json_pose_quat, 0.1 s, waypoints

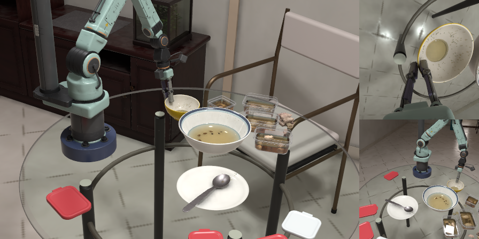R 307 -111 817, -4 -23 -97, -17 -96 23, 7. Camera -1059 -863 1641, 77 40 -50, 47 -88 3
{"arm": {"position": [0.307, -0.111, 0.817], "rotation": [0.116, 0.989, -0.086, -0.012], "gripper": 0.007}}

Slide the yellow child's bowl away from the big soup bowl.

{"arm": {"position": [0.296, -0.095, 0.817], "rotation": [0.114, 0.990, -0.086, -0.011], "gripper": 0.000}}
